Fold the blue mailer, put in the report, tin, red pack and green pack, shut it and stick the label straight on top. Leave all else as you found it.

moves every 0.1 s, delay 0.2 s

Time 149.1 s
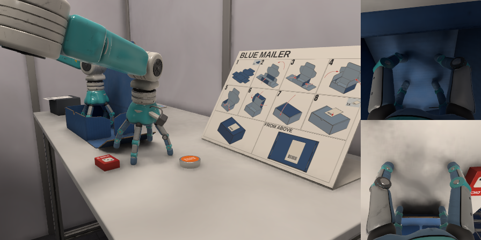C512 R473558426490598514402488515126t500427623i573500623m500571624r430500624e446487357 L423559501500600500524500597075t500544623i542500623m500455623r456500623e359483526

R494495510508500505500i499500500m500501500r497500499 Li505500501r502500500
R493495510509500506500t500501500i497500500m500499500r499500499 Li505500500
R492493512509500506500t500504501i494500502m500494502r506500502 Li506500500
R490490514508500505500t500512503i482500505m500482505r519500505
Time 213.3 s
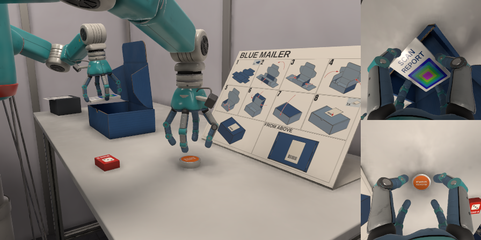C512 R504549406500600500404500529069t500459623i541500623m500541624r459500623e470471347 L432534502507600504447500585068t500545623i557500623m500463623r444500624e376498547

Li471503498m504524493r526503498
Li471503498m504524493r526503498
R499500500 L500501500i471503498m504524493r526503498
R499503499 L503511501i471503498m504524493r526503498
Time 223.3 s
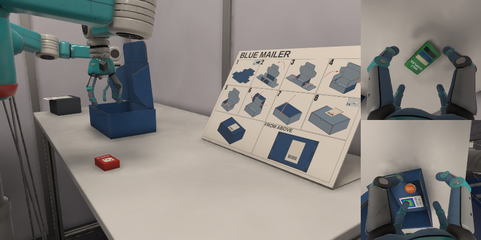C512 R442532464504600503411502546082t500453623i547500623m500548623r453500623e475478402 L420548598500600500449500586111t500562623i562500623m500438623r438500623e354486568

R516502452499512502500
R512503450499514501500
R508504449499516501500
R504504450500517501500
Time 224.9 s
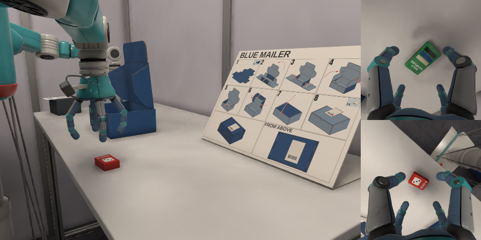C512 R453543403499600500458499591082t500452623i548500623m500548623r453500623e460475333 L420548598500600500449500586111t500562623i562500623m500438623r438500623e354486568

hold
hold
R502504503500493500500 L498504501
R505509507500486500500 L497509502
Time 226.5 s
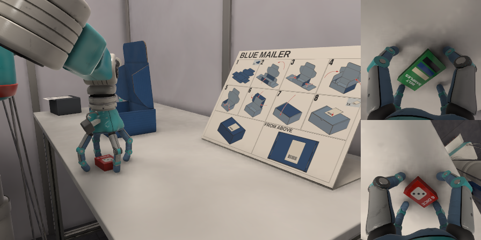C512 R455560406500600500438500578082t500453623i548500622m500548623r452500623e459489336 L419560600500600500449500586111t500562623i562500623m500438623r438500623e356491565

Rt500512500i488500500m500488500r512500500 Li488500500m500511500r511500500
Rt500511500i488500500m500488500r512500500 Lt500498500i488500500m500512500r511500500
Rt500512500i489500500m500488500r511500500 Lt500509500i488500500m500499500r511500500
Rt500499500i489500500m500501500r511500500 Li488500500r512500500
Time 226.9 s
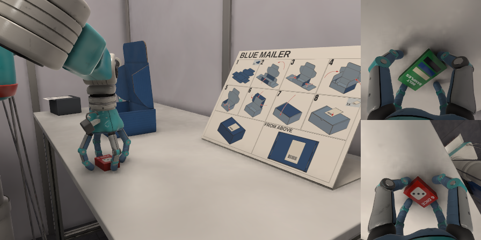C512 R455560406500600500438500578055t500467623i537500623m500535623r466500623e459489336 L418560600500600500449500586087t500550623i551500623m500449623r452500623e356491565

Ri489500500r511500500 Li488500500r512500500
Ri489500500r512500500 Li488500500r512500500
Rt500501500i494500501m500499500r501500500 Lt500501500i488500500r513500500
Rt500508498i491500496m500489497r509500495 Li488500500r513500500
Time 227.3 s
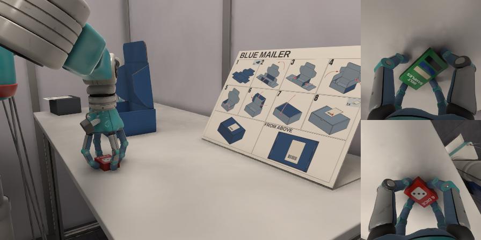C512 R455560406500600500438500578055t500467623i525500623m500535623r477500624e459489336 L418560600500600500449500586096t500558623i538500623m500448623r466500624e356491566

Rt500515495i483500491m500479493r519500490 Lr510500500
Rt500518493i477500487m500473490r526500486 Lt500487500i491500497m500510500r510500496
Ri477500489m500474491 Lt500479499i481500492m500521498r519500490
Rm500475491r524500488 Lt500476498i474500489m500528496r526500486
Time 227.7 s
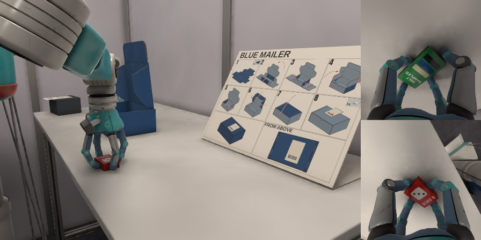C512 R455560406500600500438500578051t500469623i524500622m500533622r478500623e459489336 L419559600501600500449500586097t500558623i532500624m500448623r473500625e356491566

Rr523500488 Lt500481498i474500489
hold
Li475500490
R500499499 L500497499
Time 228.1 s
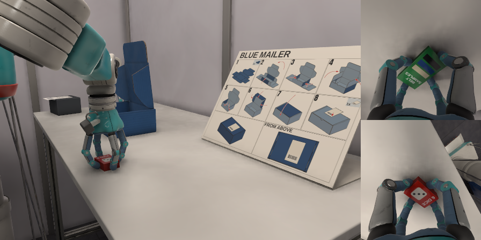C512 R455560406500600500438500578050t500470622i523500622m500533622r478500622e458489336 L418560600500600500449500586084t500551623i531500623m500453623r474500623e356491566

R499495499 L500493499
R499484500 L500483500
R499470500 L500469500
R499471499 L499470500
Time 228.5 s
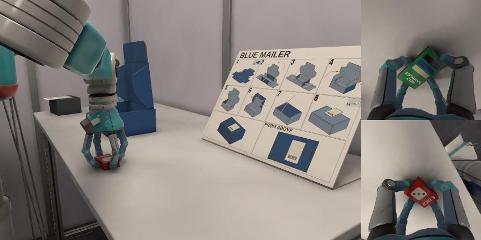C512 R455557406500600500438500578050t500470622i523500622m500533622r478500623e459487335 L419557600500600500449500586084t500551623i531500623m500453623r474500623e355490567

R499485499 L499484500
L499496499
R500499500
hold
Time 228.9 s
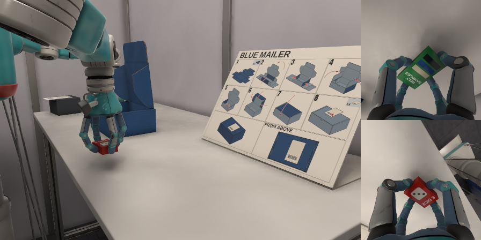C512 R455550406500600500438500578050t500470622i523500622m500533622r478500623e460483335 L419549600500600500449500586084t500551623i531500623m500453623r474500623e353486568

R498488508e506498508 L497494498
R495471522e515499521 L493487495
R493462532 L489481493
R492464535 L486479492i475499490r524499488
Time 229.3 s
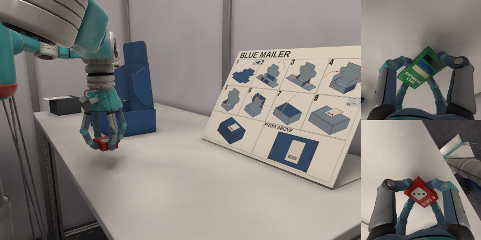C512 R455547408500600500438500578050t500470622i523500622m500533622r478500623e461483336 L418548599500600500449500586084t500551623i531500623m500453623r474500623e353486569

R490473539 L487479490
R488484546500501499500 L489482488500501500500
R487491550 L489486486
R487494550501500499500 L489487484
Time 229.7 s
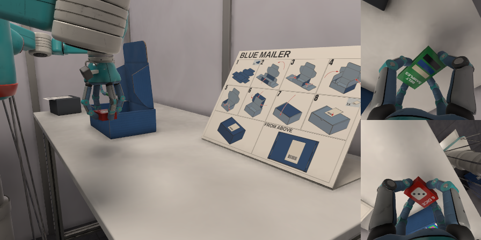C512 R451533428500600500438500579050t500470622i523500622m500533622r478500623e471488359 L412539595500600501449500586084t500551623i531500623m500453623r474500623e343482573

R486495550502500498500 L488488482
R485496551501501498500e498514560 L489490481
R484496551501501499500e487526560 L490493480500501500500
R482498549501501499500e479530556 L490495478i475499490r524499489
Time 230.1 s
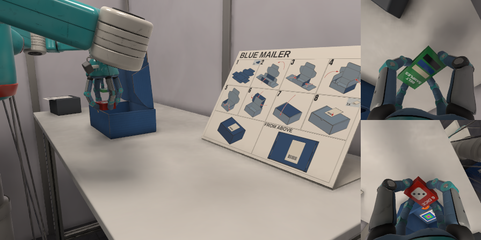C512 R446532447502600501439500579050t500470622i523500622m500533622r478500623e474492379 L408535588500600501449500586084t500551623i531500623m500453623r474500623e337481575

R480499547501501499500e476523553 L489496476500501500500
R478499549501501499500e476513552 L490496476
R481500550501501499500t500517494i478500490r523500489 L490497477500501499500i475499490r524499489
R489501548501501499500e488486540 L490497476i475499490r524499489
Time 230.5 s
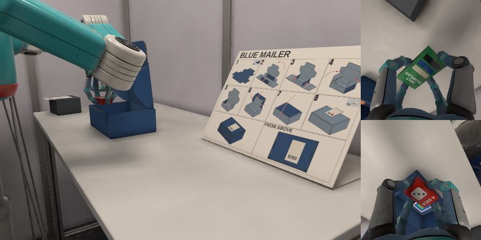C512 R438532469503600502440500580050t500470622i523500622m500533622r478500623e466502404 L404533579501600501451499587084t500551623i531500623m500453623r474500623e332481576

R499502548501502499500e491480535 L490496475i475499490r524499489
R509503550501502500500 L491497476i475499490r524499489
R513508546501502500500 L491498477500501500500i475499490r524499489
R512516536 L490497476i475498490r524498489
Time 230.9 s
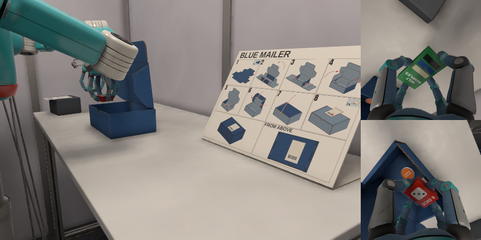C512 R435533491504600502442501581050t500470622i523500622m500533622r478500623e459498423 L400532569502600502451499587084t500551623i531500623m500453623r474500623e327481576

R508529523501501501500 L490496475500501499500i475498490r524498489
R504543510500501502500e486518503 L490497476i475498490r524498489
R501544502499500503500e486522498 L490497477500501500500i475498490r524498489
R500533499 L490497476i475498490m500524495r523498489
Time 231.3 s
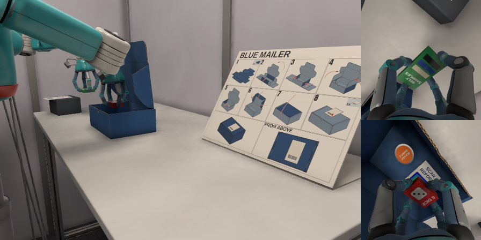C512 R440546504503600501444501583050t500470622i523500622m500533622r478500623e451498433 L396532557503600502452500588084t500551623i531500623m500453623r474500623e324482576

R500521499500500501500 L490497475500501500500i475498490r523498489
R499514499 L490497476i475498490r523498489
R499507500t500509497i489500496m500486496r512500495 L493497483i475498490m500524496r523498489
R500502500500500500500t500499500i499500500m500499500r501500500 L496498492i475498490r523498489
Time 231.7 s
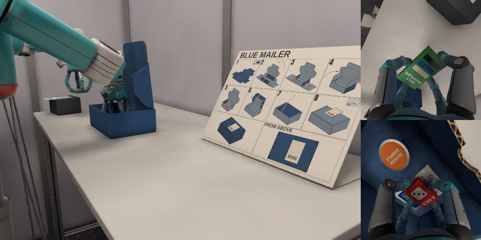C512 R440557504500600500443500582050t500470622i523500622m500533622r478500623e448502433 L392531548503600502453499588084t500551623i531500623m500453623r474500623e324482576

Rt500499500i501500500m500501500r499500500 L499499498i475498490r523498489
Rt500498500i503500500m500502500r497500500 Li475498490r523498489
Rt500497500i504500500m500503500r496500500 Li475498490r523498490
Rt500492500i513500500m500508500r487500500 Li475498490r523498490
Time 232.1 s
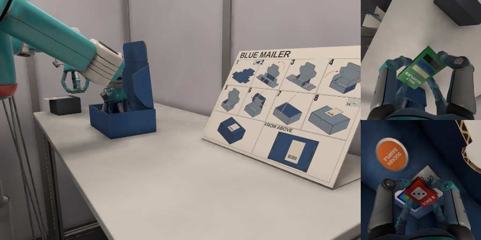C512 R440558505500600500443500582054t500468623i525500622m500535623r477500623e448502433 L391531545503600502453499588084t500551623i531500623m500453623r474500623e324482576

Rt500488500i522500500m500516500r476500500 Li475498490r523498490
Rt500492500i524500500m500518500r474500499 Li475498490r523498489
Ri521500500m500516500r478500499 Li475498490r523498490
Ri516500500m500502500r485500499 Li475498490r523498490
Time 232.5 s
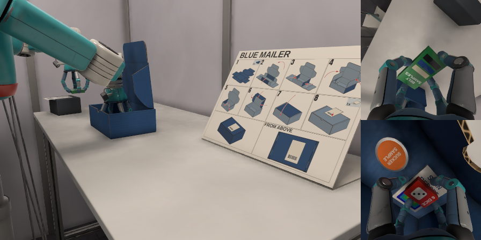C512 R440558505500600500443500582073t500458623i537500622m500544623r463500622e448503433 L391531545503600502453499589084t500551623i531500623m500453623r474500623e324483576

Rm500494500r496500500 Li475498490r523498490
Ri499500501m500491500r503500501 Li475498490r523498490
R500494499i492500501r506500502 Li475498490r523498490
R500483499i491500501r507500502 Li475498490r523498490
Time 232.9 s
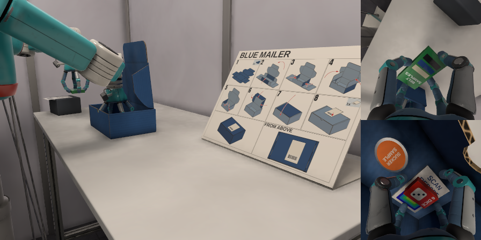C512 R440558504500600500443500582079t500456623i554500622m500549623r448500621e448503433 L391531545503600502453500589084t500551623i531500623m500453623r474500623e324483576

R500480499r506500501 Li475498490r523498490
R499488499i496500500 Li475498490r523498490
Ri498500500 Li475497490r523497490
Li475497490r523497490
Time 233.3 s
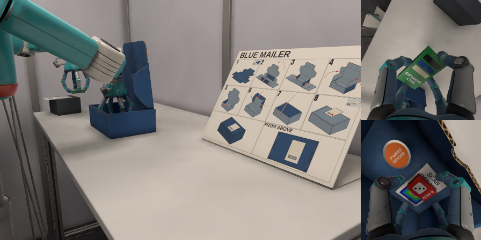C512 R440553504500600500443500582075t500456623i546500623m500545623r454500623e449501433 L391531545503600502454500589084t500551623i531500623m500453623r474500623e324483576

Li475497490r523497490
R499486499501500499500 Li475497490r523497490
R499464499502500497500 Li475497490r523497490
R496452495502499496500t500503500i496500500m500496500r504500500 Li475497490r523497490
R490455488501497497500t500507500i490500499m500490500r510500499 Li475497490r523497490
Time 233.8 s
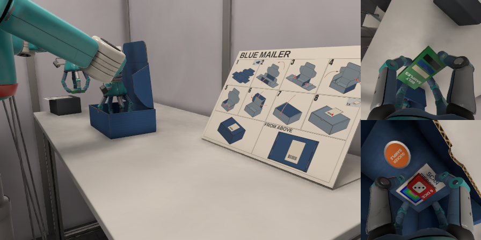C512 R440551504501600501443500582075t500456623i544500623m500545623r455500623e450500433 L391531545502600502453500589084t500551623i531500623m500453623r474500623e324483576

R483467478500494499500t500501500i498500500m500498500r502500500 Li475497490r523497490
R477481467500490500500t500507499i491500499m500490499r509500499 Li475497490r523497490
R478489461499487500500t500501500i501500500m500500501r499500500e517499480 Li475497490r523497490
R486491458499485499500r499500500e526484476 Li476497490r523497490
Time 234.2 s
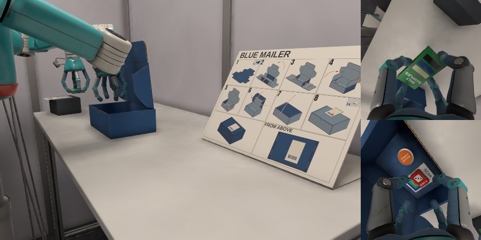C512 R436533500505600503440500580065t500460623i539500623m500539623r461500623e455495431 L391531545503600502454500589084t500551623i531500623m500453623r474500623e324482576

R499491457499483499500t500499501i502500501m500502501r498500501e530476470 L506498490i476497490r523497490
R510491456498481500500m500501500e530473464 L517499473500500499500i475497490r523497490
R517491456498481500500t500502500i496500500m500495499r504500500e526478461 L525499460i475497490r523497490
R519491457498481500500t500506499i490500498m500490498r510500498e521486458 L527499456i476497490r523497490
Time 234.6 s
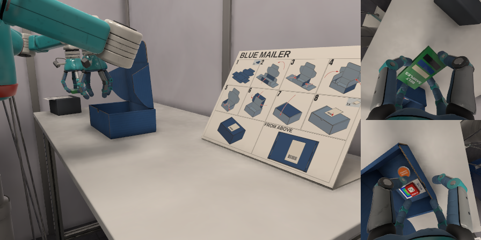C512 R430529482505600504424502565063t500462623i539500623m500538624r461500623e465490420 L392531544502600502453500588084t500551623i531500623m500453623r474500623e326483576

R517490461499481500500t500502499i497500499m500497499r503500499e516489459 L527498456501499499500i476497490r523497490
R516489465499481500500t500499500i502500500m500503500r498500500e514480462 L526498457i476497490r523497490
R515487471498481499500i504500501m500505501e512474468 L527499458i476497490r523497490
R515484479499481499500 L528499459i476497490r522497490
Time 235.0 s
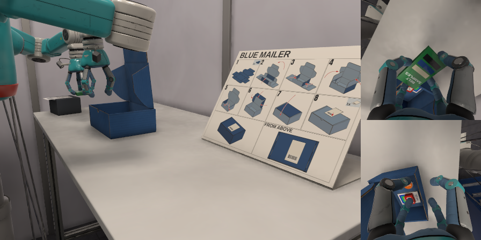C512 R439525462504600504407503537054t500465622i533500622m500532622r467500622e476480398 L405531524504600503453499588084t500551623i531500623m500453623r474500623e351490568

R515482485499481499500 L530499463500499499500i476497490r522497490
R515481486499481499500 L534500470500498498500i476497490r522497490
R515480487499481499500 L538501479500498498500i476497490r522497490
R515480487499481499500 L541502489500498498500i476497491r522497491
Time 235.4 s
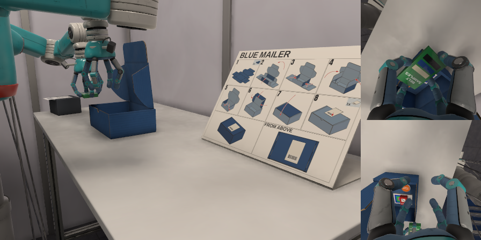C512 R445519454505600503401504512060t500463623i536500623m500536623r464500623e478474390 L416531509504600503452499588084t500551623i531500623m500453623r474500623e366492559

R515481487499480499500 L540506499500497499500i476497491r522497491
R515481487499480499500 L536513509i476497491r522496491
R515482487499481499500 L525524511499499501500i476496490r523496490
R514482487499482499500 L512536507498499503500i476496490r523496490
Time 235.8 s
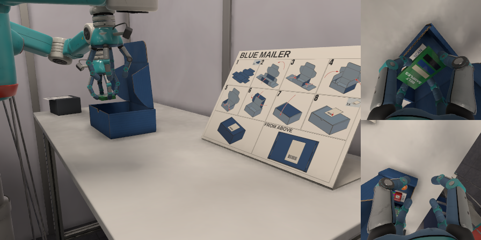C512 R452511448505600503402505483060t500463623i536500623m500536623r464500623e479468382 L433533504505600504449500586084t500551623i531500623m500453623r474500623e377491550

R514482487499482498500 L504538502497500503500i476496490r522496490
R514482487499481498500 L500528500498500502500i476496491r522496491
R515481487499481499500 L499517500499500501500i476496491r522496491
R515481487499480499500 L499511499i476496491r522496491
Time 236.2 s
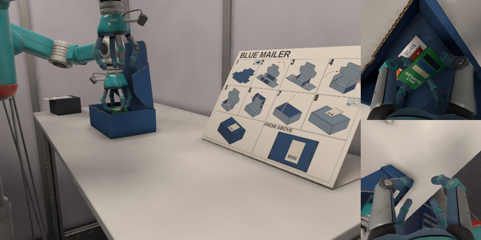C512 R460503442506600503412507453060t500463623i536500623m500536623r464500623e478462372 L441549507501600500448500585084t500551623i531500623m500453623r474500623e379496545

R511485489500485499500 L499507499500500500500t500491499i487498496m500512499r512498496
R505492495500493499500 Lt500500501i499500500m500500501r501500500
L499502500t500501500i501500500m500499500r499500500
Lt500502500i503500500m500498500r498500500
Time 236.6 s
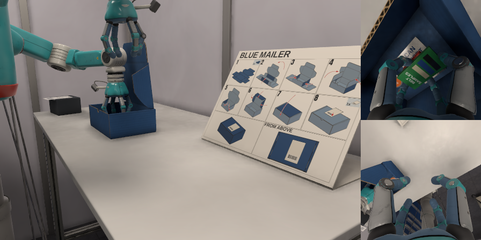C512 R465497438506600504425507434060t500463623i536500623m500536623r464500623e477459367 L441553507500600500448500586084t500551623i531500623m500453623r473500624e378498544

Lt500503500i503500500m500497500r497500500
Lt500507500i512500500m500493500r488500499
Lt500515500i526500500m500485500r473500499
Lt500512500i524500500m500488500r471500500
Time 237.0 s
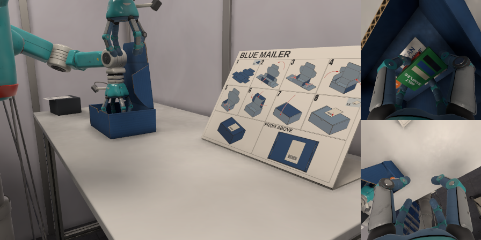C512 R465496438506600504426507433060t500463623i536500623m500536623r464500623e477459367 L441554507500600500448500585090t500554623i534500623m500450623r471500624e378498544

R499499499 Lt500504499m500495499r479500499
Lt500496500
Lt500494500m500501500
hold
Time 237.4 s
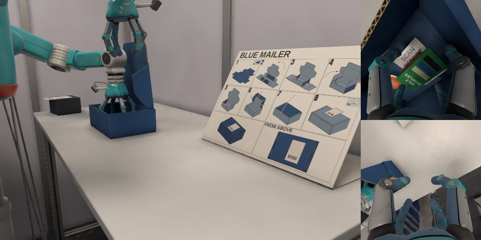C512 R465496438506600504426507433060t500463623i536500623m500536623r464500623e477459367 L441554507500600500448500585116t500567623i559500624m500438623r443500624e378498544

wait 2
L499493500
L499482499501500499500
L499480499
L499489499
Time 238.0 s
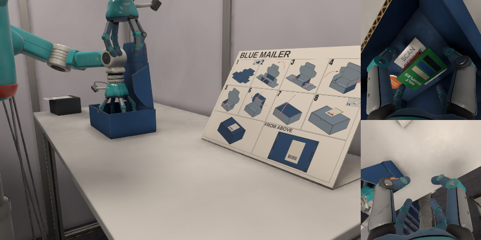C512 R465496438506600504426507433060t500463623i536500623m500536623r464500623e477459367 L440553507500600500448500585109t500561623i561500623m500438623r439500623e378498544

hold
L500499500500500499500
hold
hold
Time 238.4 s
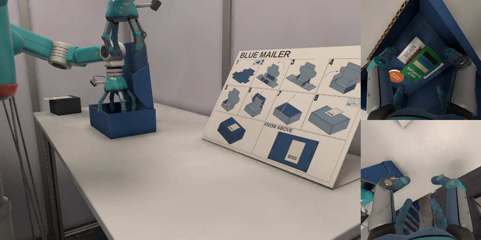C512 R465496438506600504426507433060t500463623i536500623m500536623r464500623e477459367 L440548507501600501448500585109t500561623i561500623m500438623r439500623e379496545

L498478499502500498500
L496458498503501496500t500501500i501500500r499500500
L488457494503503496500
L477469491502505498500t500502500i502500500m500498500r498500500
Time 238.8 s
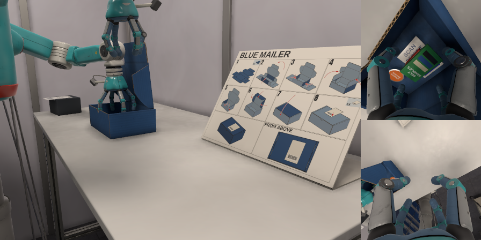C512 R465496438506600504426507433060t500463623i536500623m500536623r464500623e477459367 L440545507503600502448500585109t500561623i561500623m500438623r439500623e379494546

L465480492501509499500i502500500
L457487495501513500500t500502500i503500500m500498500r497500500
L456492504501516502500r498500500
R498497502500498500500 L461494514501517502500t500502500i502500500m500498500r497500500
